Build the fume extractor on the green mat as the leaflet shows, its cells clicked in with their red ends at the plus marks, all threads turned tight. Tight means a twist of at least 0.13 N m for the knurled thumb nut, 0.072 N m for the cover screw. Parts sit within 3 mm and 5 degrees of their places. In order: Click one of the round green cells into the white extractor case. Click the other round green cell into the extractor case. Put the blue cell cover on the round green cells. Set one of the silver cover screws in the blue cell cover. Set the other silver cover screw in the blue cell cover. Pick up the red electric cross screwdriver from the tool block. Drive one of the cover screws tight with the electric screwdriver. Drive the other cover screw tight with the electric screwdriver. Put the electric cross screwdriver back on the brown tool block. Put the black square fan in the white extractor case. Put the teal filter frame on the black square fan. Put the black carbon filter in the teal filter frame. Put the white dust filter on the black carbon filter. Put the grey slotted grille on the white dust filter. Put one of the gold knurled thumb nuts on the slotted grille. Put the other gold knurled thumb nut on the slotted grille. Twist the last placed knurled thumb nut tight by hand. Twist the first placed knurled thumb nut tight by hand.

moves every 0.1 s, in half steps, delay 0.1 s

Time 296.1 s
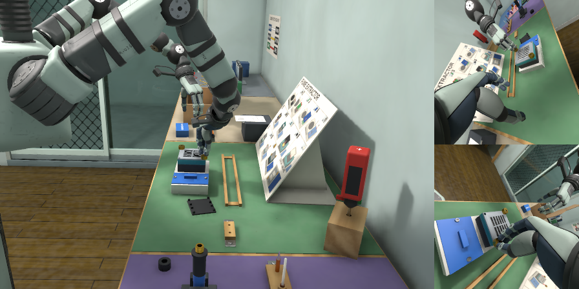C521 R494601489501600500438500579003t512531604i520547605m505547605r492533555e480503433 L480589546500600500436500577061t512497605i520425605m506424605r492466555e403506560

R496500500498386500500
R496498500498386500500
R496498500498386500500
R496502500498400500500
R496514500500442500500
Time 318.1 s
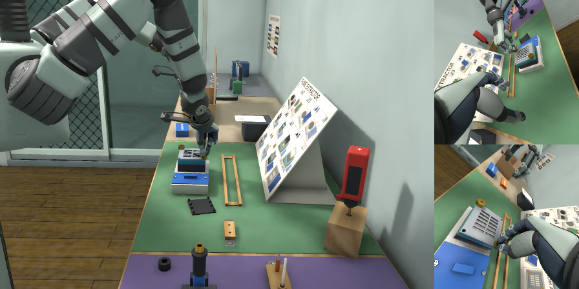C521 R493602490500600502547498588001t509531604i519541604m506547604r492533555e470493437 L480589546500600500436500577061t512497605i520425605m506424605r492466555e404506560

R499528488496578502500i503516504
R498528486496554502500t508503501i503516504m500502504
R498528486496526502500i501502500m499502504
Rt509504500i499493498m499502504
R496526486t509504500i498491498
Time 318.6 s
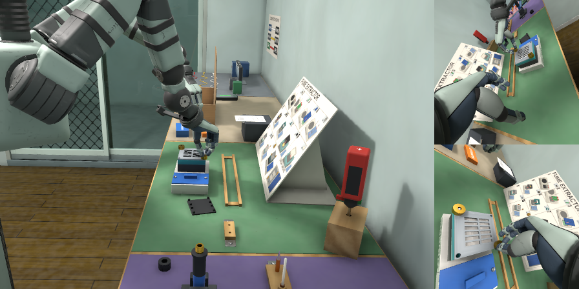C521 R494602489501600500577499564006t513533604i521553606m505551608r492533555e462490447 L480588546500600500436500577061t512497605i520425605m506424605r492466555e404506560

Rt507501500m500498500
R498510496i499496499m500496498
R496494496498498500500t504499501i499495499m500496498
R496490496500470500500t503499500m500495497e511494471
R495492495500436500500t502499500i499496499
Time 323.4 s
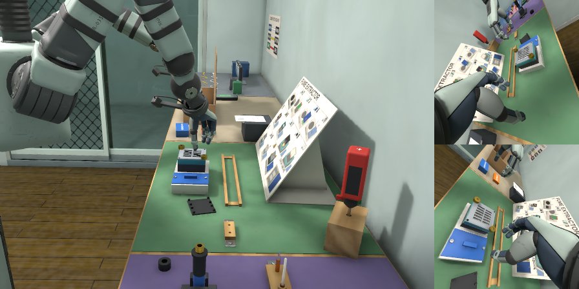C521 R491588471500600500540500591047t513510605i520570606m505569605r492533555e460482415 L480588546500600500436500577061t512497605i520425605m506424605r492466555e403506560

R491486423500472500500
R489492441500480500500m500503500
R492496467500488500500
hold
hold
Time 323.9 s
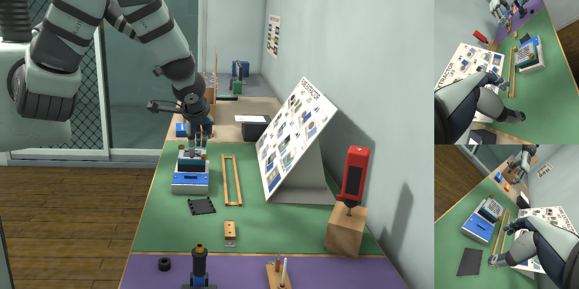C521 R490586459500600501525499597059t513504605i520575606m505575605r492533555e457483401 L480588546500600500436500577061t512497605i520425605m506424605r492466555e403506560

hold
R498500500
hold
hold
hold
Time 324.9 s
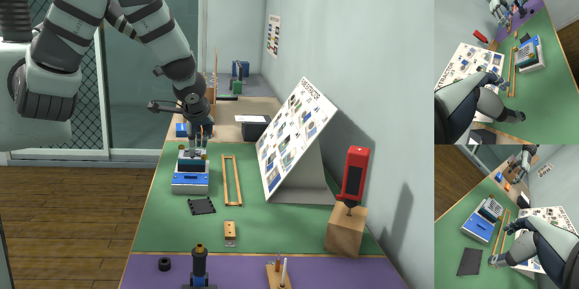C521 R490587459500600500525500597059t513504605i520575606m505575605r492533555e457483401 L480589546500600500436500577061t512497605i520425605m506424605r492466555e403506560

hold
hold
hold
hold
hold
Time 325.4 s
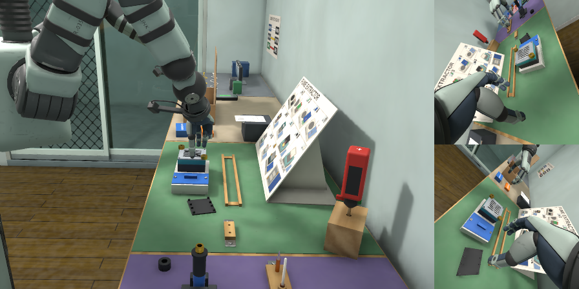C521 R490587459500600500525500597059t513504605i520575606m505575605r492533555e457483401 L480589546500600500436500577061t512497605i520425605m506424605r492466555e403506560

done
